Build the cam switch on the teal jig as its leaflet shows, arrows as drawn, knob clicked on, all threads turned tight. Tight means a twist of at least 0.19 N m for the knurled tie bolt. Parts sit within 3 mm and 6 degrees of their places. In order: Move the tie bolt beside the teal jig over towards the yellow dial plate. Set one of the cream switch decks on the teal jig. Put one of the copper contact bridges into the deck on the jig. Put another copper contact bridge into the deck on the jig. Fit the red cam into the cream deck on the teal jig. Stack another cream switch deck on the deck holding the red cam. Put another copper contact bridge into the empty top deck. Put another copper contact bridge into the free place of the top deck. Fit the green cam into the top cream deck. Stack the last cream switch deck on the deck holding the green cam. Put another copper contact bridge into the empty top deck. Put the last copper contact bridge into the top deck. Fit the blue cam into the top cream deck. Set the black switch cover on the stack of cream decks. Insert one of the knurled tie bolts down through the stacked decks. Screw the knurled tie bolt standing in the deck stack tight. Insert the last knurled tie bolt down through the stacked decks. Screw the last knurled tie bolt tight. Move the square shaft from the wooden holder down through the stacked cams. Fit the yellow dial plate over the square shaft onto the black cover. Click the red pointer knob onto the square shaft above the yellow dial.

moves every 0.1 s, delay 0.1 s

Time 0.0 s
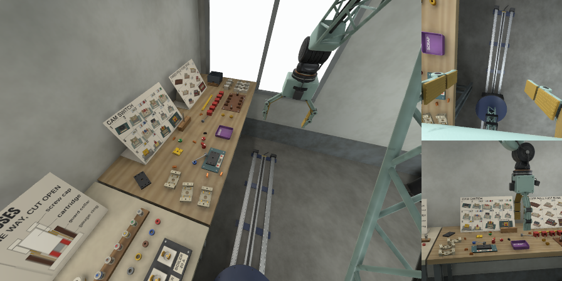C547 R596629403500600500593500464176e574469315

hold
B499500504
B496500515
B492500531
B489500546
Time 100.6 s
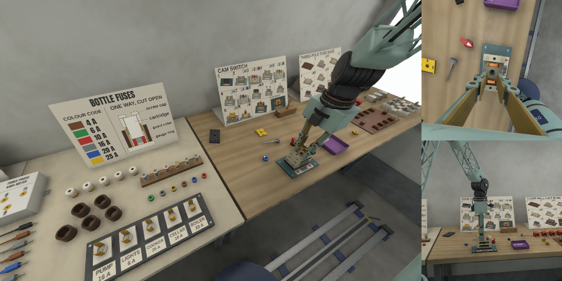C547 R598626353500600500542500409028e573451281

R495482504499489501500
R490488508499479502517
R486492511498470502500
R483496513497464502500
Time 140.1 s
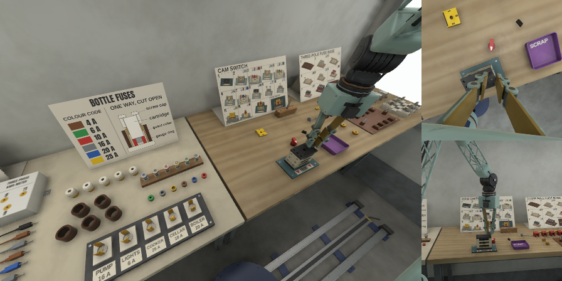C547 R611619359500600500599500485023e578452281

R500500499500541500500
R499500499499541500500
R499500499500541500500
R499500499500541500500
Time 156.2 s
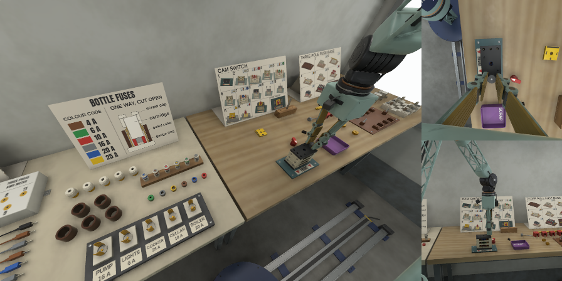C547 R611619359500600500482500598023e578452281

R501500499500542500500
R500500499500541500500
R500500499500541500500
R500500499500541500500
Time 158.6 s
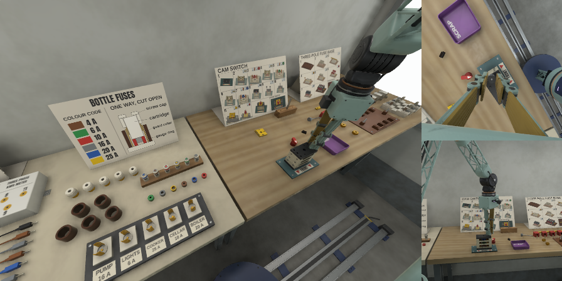C547 R611619359500600500467500406023e578452281

R499500500500541501500
R499500500500541500500
R499499500500541500500
R499499500500541500500
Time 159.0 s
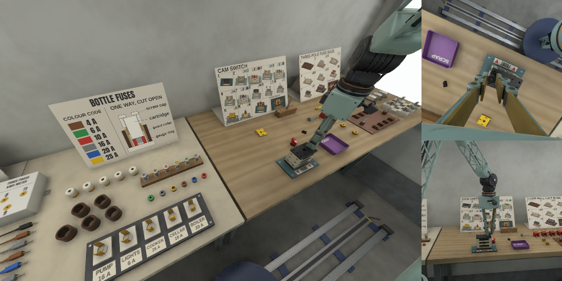C547 R611619359500600500419500441023e578452282

R499499500501541500500
R499499500501541500500
R500499500500536500500
R500499500500521500500
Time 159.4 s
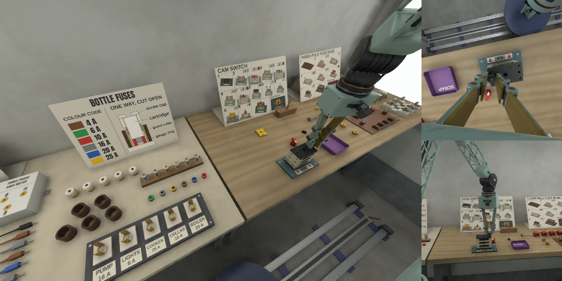C547 R611619359500600500400500498023e578452281

hold
hold
hold
hold
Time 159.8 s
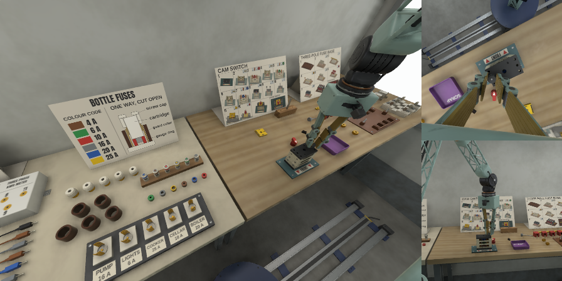C547 R611619359500600500401500516023e578452281

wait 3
R500498500500497500510
R500498500500492500508
R500498500500479500500
R500500500500466500500
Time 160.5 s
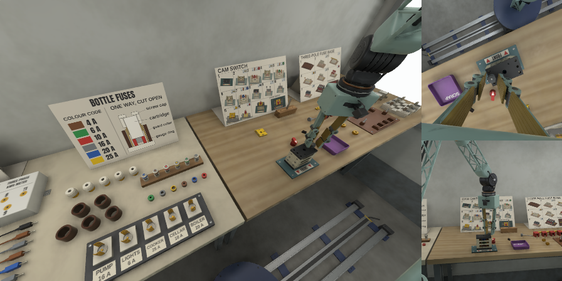C547 R611619359500600500400500508034e578452281

R500501500500460500500
R500501500500459500500
R500500500500459500500
R500500500500459500500
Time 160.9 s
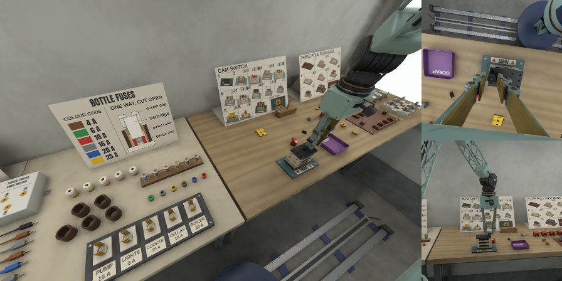C547 R611619359500600500413500451032e578451281

R500500500500459500500
R500500500500459500500
R500500500500459500500
R500500500500459500500
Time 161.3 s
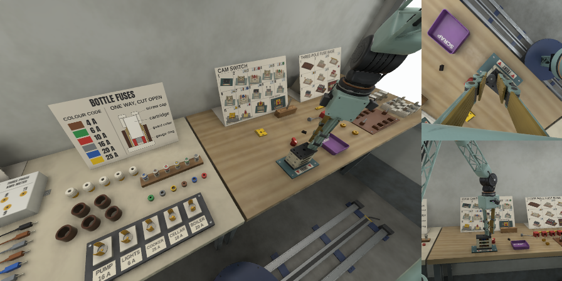C547 R611619359500600500456500410032e578451281

R500500500499459500500
R500499500499459500500
R500500500500459500500
R500500500500459500500
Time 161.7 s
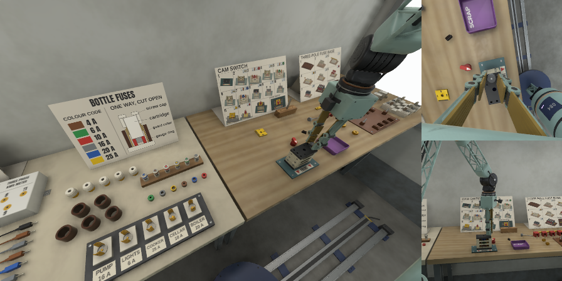C547 R611619359500600500516500401032e578452281

R500500500500459500500
R500500501500459500500
R500500500500459500500
R500500500500459500500
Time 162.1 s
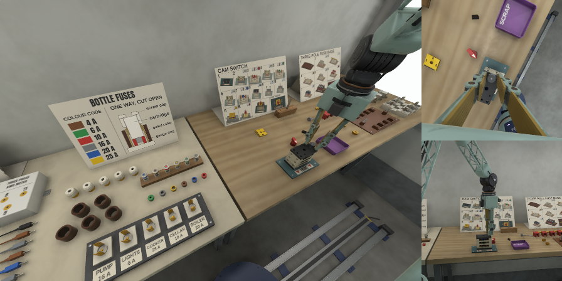C547 R611619359500600500570500428032e578452281

R500500500500459500500
R500500500500459500500
R500500500500459500500
R500499500500459500500
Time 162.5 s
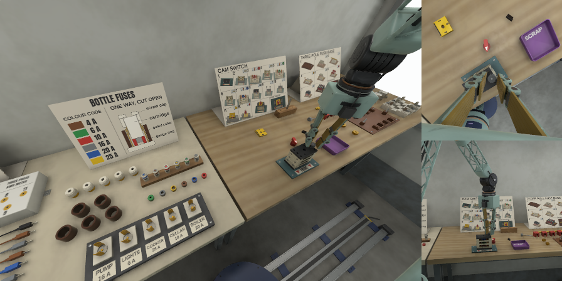C547 R611619359500600500598500481032e578452281

R500500500500459500500
R500500500500459500500
R500500500500458500500
R500500500500459500500
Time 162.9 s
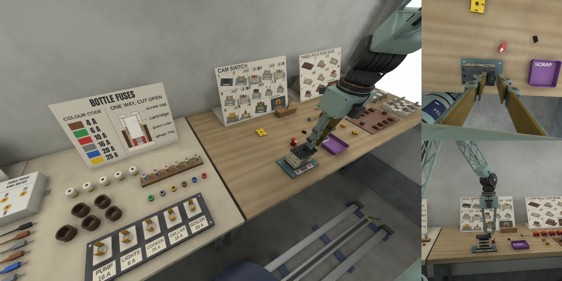C547 R611619359500600500591500541032e578452281

R500500500500459500500
R500500500500459500500
R500500500500459500500
R500500500500459500500
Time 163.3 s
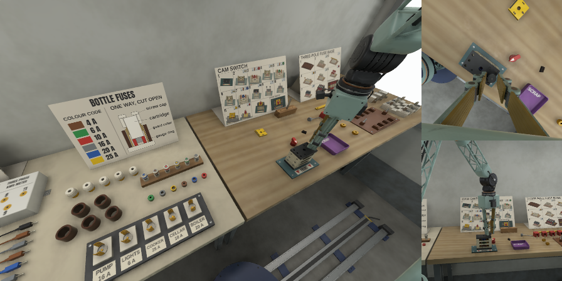C547 R611619359500600500551500586032e578452281

R500500500500459500500
R500499500500459500500
R500500500500459500500
R500500500500459500500
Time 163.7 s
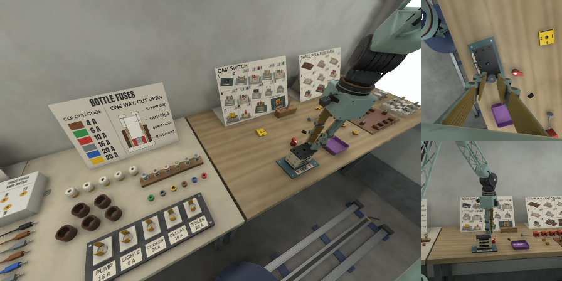C547 R611619359500600500493500600032e578452281

R500500500500460500500
R500500500500474500500
hold
R500500500500499500500
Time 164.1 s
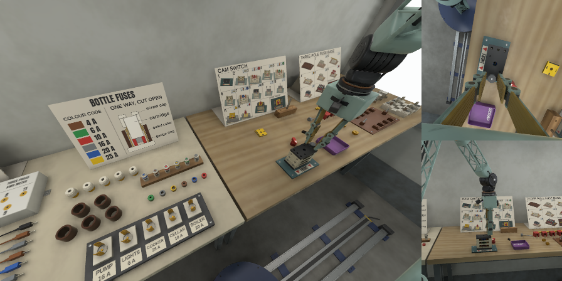C547 R611619359500600500449500586032e578452281

hold
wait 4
R500501500
hold
hold
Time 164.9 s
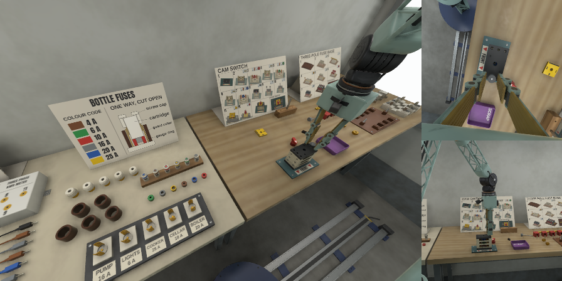C547 R611619359500600500449500586032e578452281

hold
R500500500500503500483
R500500500500508500500
R500500500500521500500
R500500500500533500500
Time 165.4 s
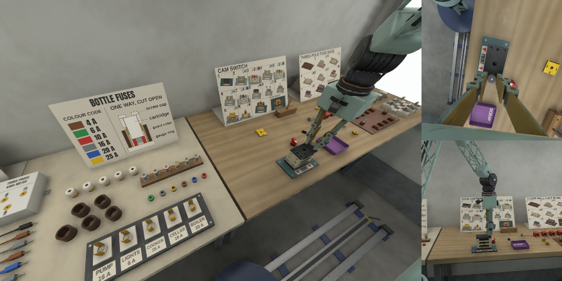C547 R611619359500600500454500589024e578452281

R500500500500540500500
R500500499500541500500
R500500499500541500500
R500500499500541500500
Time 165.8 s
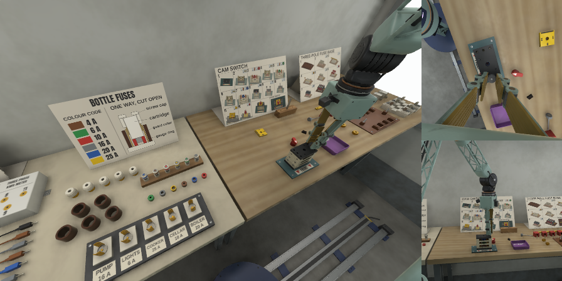C547 R611619359500600500506500600023e578452281

R500500499500541500500
R500500499500541500500
R500500499500541500500
R500500499500541500500
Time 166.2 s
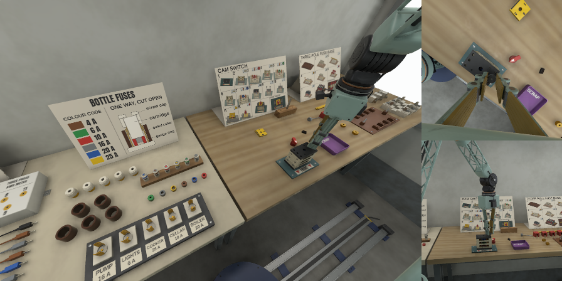C547 R611619359500600500562500579023e578452281

R500500499500541500500
R500500499500540500500
R500500499500540500500
R500500499500541500500
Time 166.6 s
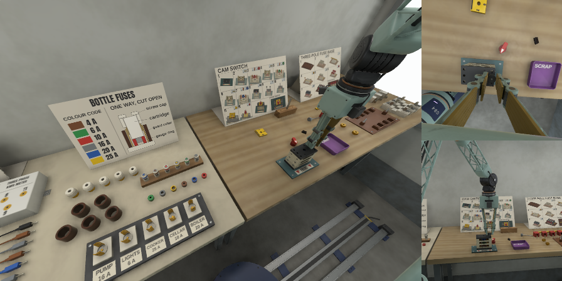C547 R611619359500600500596500530023e578452281

R500500499500541500500
R500500499500541500500
R500500499500541500500
R500500499500541500500
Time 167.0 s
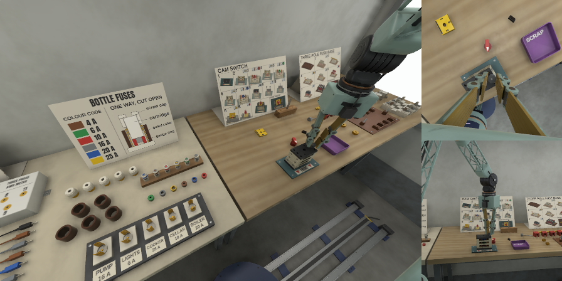C547 R611619359500600500595500470023e578452281

R499500499500540500500
R499500499500541500500
R499500499500541500500
R499500499500541500500
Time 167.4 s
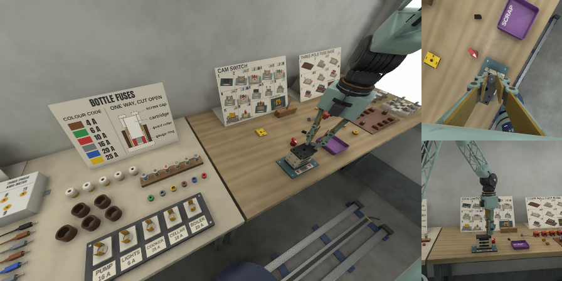C547 R611619359500600500561500421023e578452281

R499500499500541500500
R499500499500541501500
R499500499500541501500
R499500499500541501500
